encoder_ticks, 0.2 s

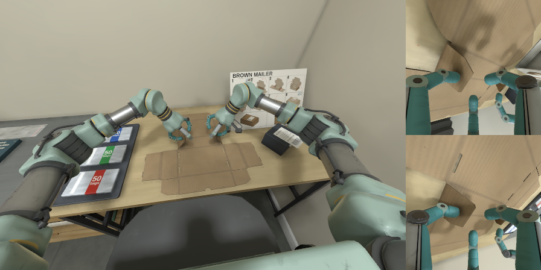R joints 74 36 -73 82 -108 90 105, 568 -119 60, 0 50 -87, -1 87 50, 48, tips 0 -36 136, 26 15 133, -26 15 132. L joints 75 23 -74 81 -114 86 0, 565 1 61, 1 -50 -87, 87 -42 25, 47, tips 0 30 133, 30 -17 135, -26 -15 132. Torso joints 296. Base. Camera 107 -11 532, 69 -9 -72, -13 -99 0
2895,2456,1221,2986,817,3070,3242,48,0,-36,136,26,15,133,-26,15,132,2902,2307,1208,2973,754,3030,2047,47,0,30,133,30,-17,135,-26,-15,132,296,0,0,2048

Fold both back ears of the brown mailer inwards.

2866,2435,1232,2976,821,3040,3252,46,0,-32,134,26,15,133,-26,15,132,2875,2283,1216,2956,751,2996,2052,46,0,30,132,29,-16,134,-26,-15,132,296,0,0,2048
